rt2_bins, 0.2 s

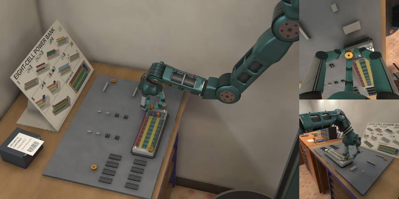R 535 -37 59, -1 0 -100, -69 73 1, 27, tips 0 -22 153, 19 11 153, -19 11 153. Base. Camera 146 1149 1267, 23 -69 -68, -95 -31 0

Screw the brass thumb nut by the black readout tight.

0 128 128 128 129 127 202 209 128 128 128 128 128 128 128 128 128 128 128 128
